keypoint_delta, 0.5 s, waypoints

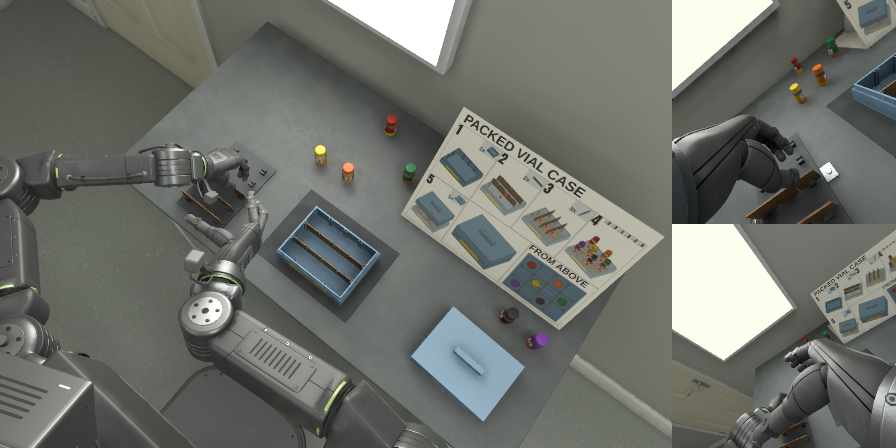R -172 711 305, -54 28 79, 84 27 47, 81, tips 13 -10 103, 18 89 104, 3 90 105, -11 90 102, -24 88 86. L -217 1012 501, 9 99 -5, -62 2 -78, 17, tips 13 -25 104, 20 -55 106, 5 -54 105, -8 -34 55, -18 -33 50. Base. Camera 1093, 0 93 37, 100 0 0

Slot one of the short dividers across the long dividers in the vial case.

R500500500500500500500500500 L465540522494500507489500500t500500500i500501500m500500500r500500500l500500500 B500500500
